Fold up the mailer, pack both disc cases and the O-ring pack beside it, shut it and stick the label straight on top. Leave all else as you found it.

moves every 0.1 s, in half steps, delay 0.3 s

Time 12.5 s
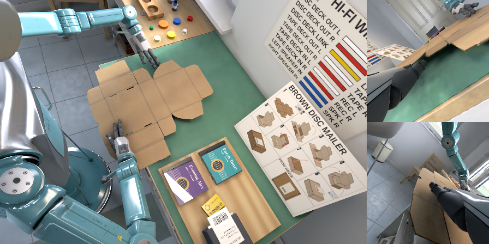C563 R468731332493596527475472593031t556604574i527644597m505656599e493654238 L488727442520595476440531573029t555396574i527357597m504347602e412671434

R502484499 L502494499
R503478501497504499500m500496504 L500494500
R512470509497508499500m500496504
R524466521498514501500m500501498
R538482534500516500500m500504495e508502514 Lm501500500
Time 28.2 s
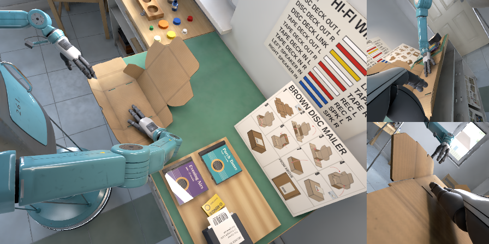C563 R488731354481595526444468576030t556604574i526643597m504654602e486639291 L419705406518597484412523541096t515513623i521394624m504393625e321655408

Rm499483515 L481508515511448531500e510532441
L480514514510450529500
L488524511507464521500
Rm500481516 L495538507504480511500
Ri501494505 L500544504
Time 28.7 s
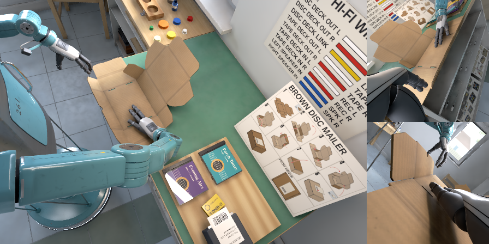C563 R488731354482595526444468576030t556604574i526643597m504654601e485639291 L412707409495600496400495496096t515513623i521394624m504393625e322662393

L504542502
Ri501495505m500481517 L511528507501502502500
Ri501493506 L519510517501504502500
Rm500481517 L522502522500506500500
Rm500481517 L521498520500506500500
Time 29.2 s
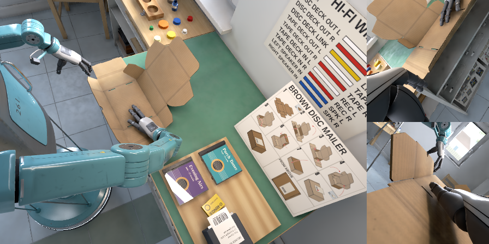C563 R488731354481595526444468576029t556604574i527643597m504653602e485639291 L411716411488599497402488483096t515513623i521394624m504393625e325665390

Ri501495506 L510482513
Ri501496505 L497460506m499496499
L490448506m499496499
Ri501494506 L492450509m499498500
L496468509m500501500
